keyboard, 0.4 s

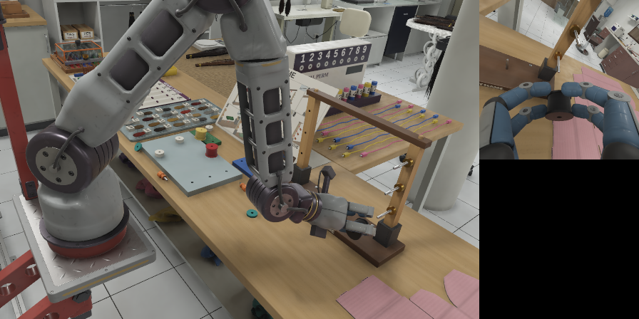R 303 519 649, 84 44 31, 52 -50 -69, 12, tips 19 -17 128, 18 11 126, -18 25 130, -18 -25 130. Base. Camera 648, 4 51 86, 100 -8 0

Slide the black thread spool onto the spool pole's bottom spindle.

> d15 w12 i1 q1 l1
